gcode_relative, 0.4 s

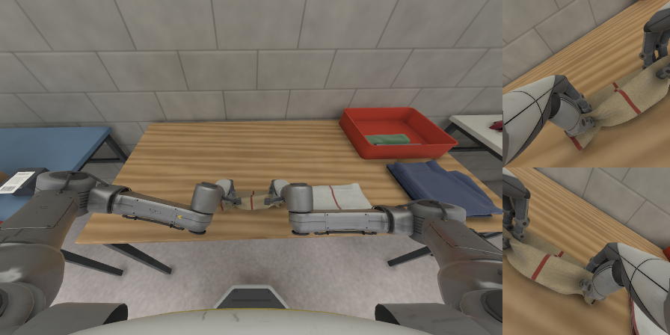R 497 -90 21, 0 14 -99, 100 4 1, 0, tips 18 48 131, 23 64 135, 6 64 136, -11 58 131. L 498 82 21, 0 -14 -99, -100 3 -1, 1, tips 16 -35 134, 24 -52 135, 9 -52 136, -11 -51 132. Base. Head 0 49. Camera 132 0 642, 66 0 -75, 0 -100 0

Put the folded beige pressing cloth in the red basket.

T1 G91 G1 X-0.3 Y0.4 Z11.0
T1 M100 (thumb) 0.0 1.1 -1.0
T1 M100 (index) -0.5 -1.1 -0.5
T1 M100 (middle) 0.3 -1.2 -0.4
T2 G91 G1 X0.1 Y0.7 Z11.2 A-0.1 B0.8 C0.1 S0.0
